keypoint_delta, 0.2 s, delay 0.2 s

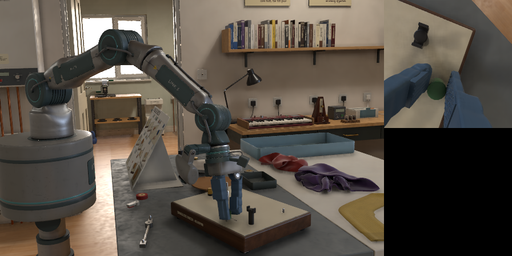R 75 385 963, 10 97 -22, -78 -7 -63, 23. Base. Camera 460, 0 16 99, 100 3 0

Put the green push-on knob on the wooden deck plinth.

R500502500495499496504500503
